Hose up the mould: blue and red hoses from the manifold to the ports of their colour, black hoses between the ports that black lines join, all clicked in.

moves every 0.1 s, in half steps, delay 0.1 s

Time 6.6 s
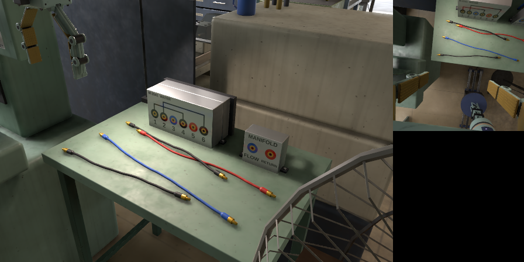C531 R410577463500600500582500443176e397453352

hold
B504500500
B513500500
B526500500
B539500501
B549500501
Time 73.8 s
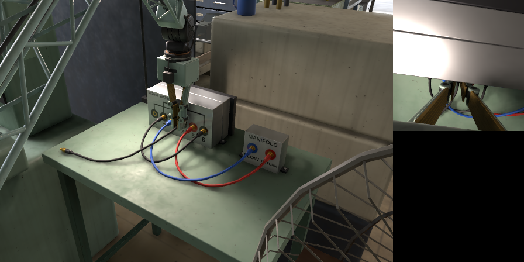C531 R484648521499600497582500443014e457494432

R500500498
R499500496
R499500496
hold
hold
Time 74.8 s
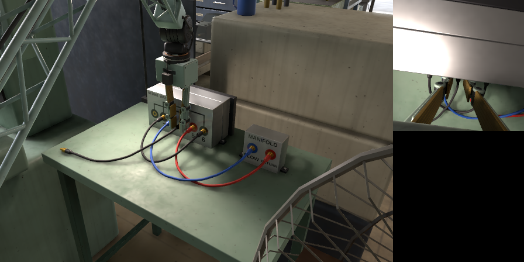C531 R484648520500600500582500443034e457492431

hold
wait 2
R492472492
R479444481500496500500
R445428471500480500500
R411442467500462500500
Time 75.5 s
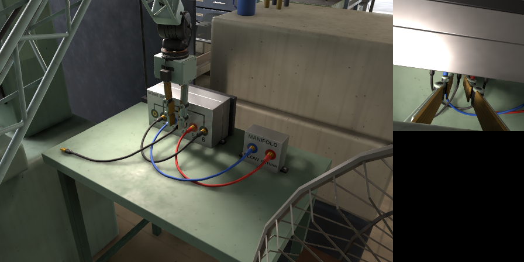C531 R481641517500600500584500445034e453484425

R387470469498450499500
R377490472498444499500
R377508480496440501500
R381510479497440503500
R387510479497440503500
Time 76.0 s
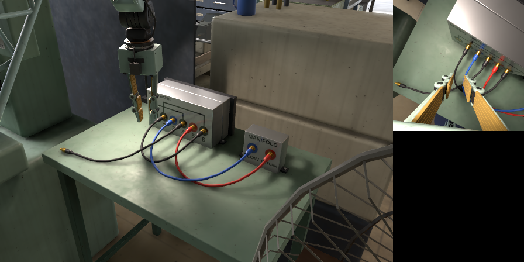C531 R451636510501600501599499490034e435474421

R387510479499440502500
R388512481499440502500
R390512481499442502500
R390512481499442502500
R385510480499442502500
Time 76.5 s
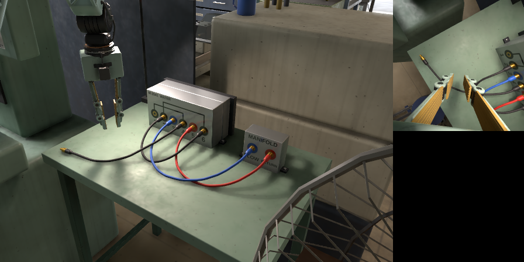C531 R422639505501600501590498543034e418472420

R381514479499442502500
R383522480499444502500
R400538482499450502500
R424554486499458504500
R457560492499470504500
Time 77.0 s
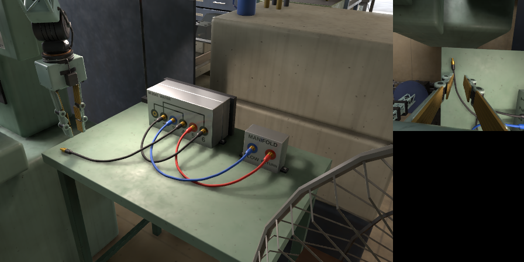C531 R393645500502600500558498581034e401475421

R483550498499482504500
R496530499
R500512500500498502500
hold
hold
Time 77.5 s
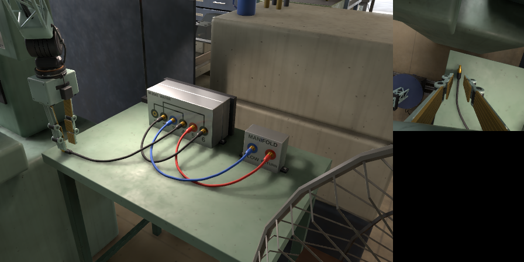C531 R389654499501600500548500588034e400479425

R500520502
R500538500500498502500
R500546500
R500534500
R500518500
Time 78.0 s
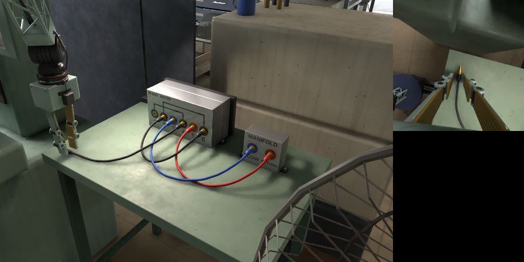C531 R389661500500600500547500588034e400483429

hold
hold
hold
R500500500500500500466
R500500500
hold
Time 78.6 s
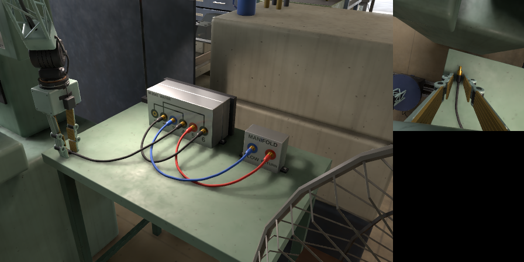C531 R389662499500600500547500588034e400484429

hold
hold
hold
hold
hold
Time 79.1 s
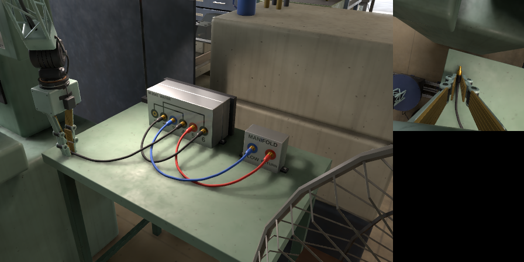C531 R389662499500600500547500588014e400484429

hold
hold
R500470500500508500500
R500438502500520500500
R509408504500536500500
R521406511498550499500
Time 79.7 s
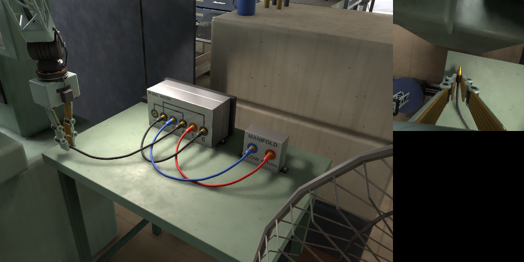C531 R390651500500600501559499581014e401477423

R545420522496556499500
R565442535498558500500
R579472542498558500500
R584488545500558500500
R584500545501558498500
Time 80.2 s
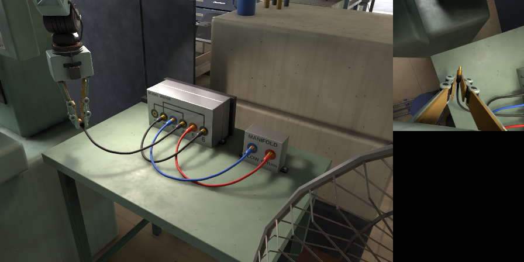C531 R404638507499600499589501545014e409473421

R583500543501558498500
R583498543501556498500
R583498543501556498500
R586498544501558498500
R586498546501558498500
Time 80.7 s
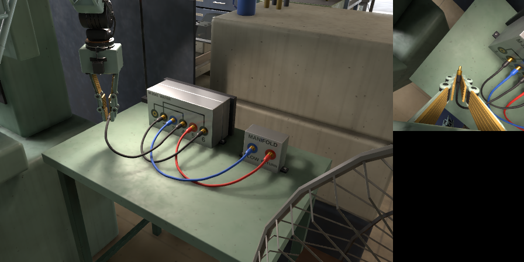C531 R428637520499600499599500488014e424481427

R589504550503556497500
R591512549503554497500
R580526546503548497500
R562544542502536500500
R539550531501520498500
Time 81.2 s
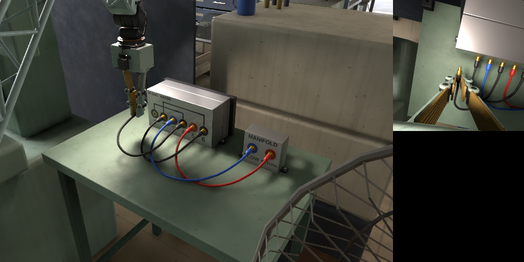C531 R449642532499600499584500445014e437493436

R521542519
R506524509
hold
hold
hold
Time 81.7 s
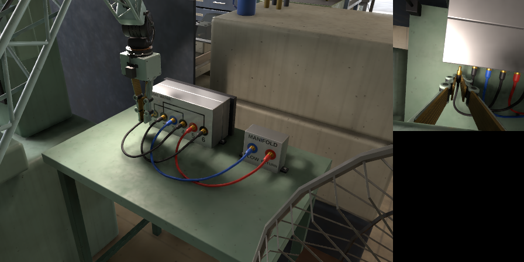C531 R452648534500600500582500443014e438497438

R500500500500500500500
hold
R501500504
R505500511
R510500514
R510500514
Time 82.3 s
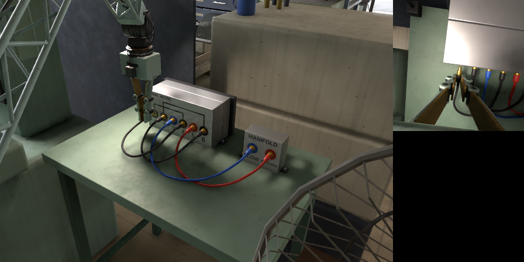C531 R453648536500600500582500443014e438498439

R509498512
R507498513
R509500512502500500500
R510500516
R513500519
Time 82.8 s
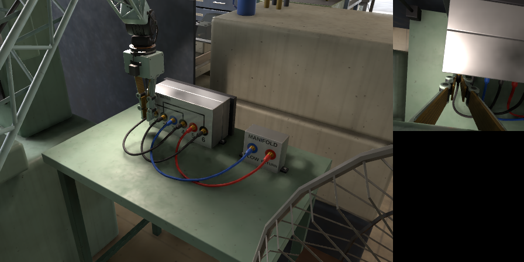C531 R455648538500600499582500443014e439501441

R516500523
R517500525
R518500530
R517500527
hold
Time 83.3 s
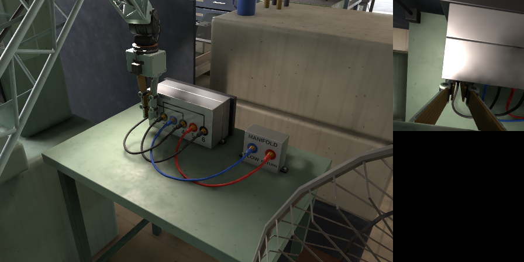C531 R456648540499600497582499443014e441505443

R514500523
hold
hold
R507500513
R503500503
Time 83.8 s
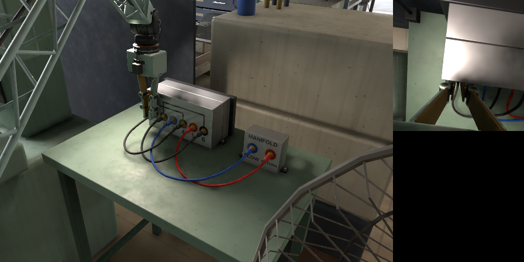C531 R456648540499600497582500443014e441504442

R500500498
R499498496
hold
hold
R499498496500500500520
R499498496
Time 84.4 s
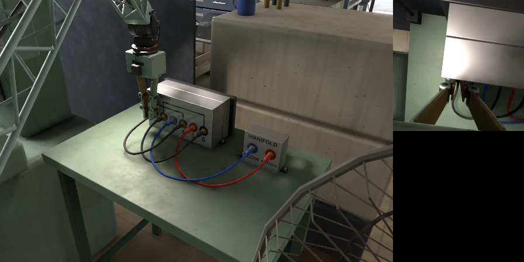C531 R456648540500600500582500443014e440501441

R499498496
hold
hold
hold
hold
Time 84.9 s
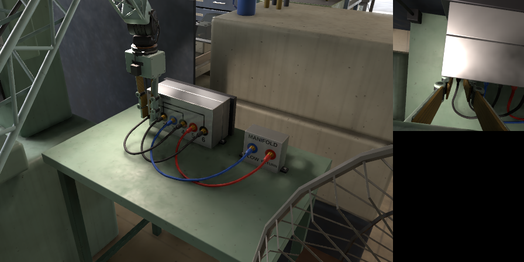C531 R456648540500600500582500443034e440501441

hold
R494476493
R487450483
R477422467
R470412456
R461412444
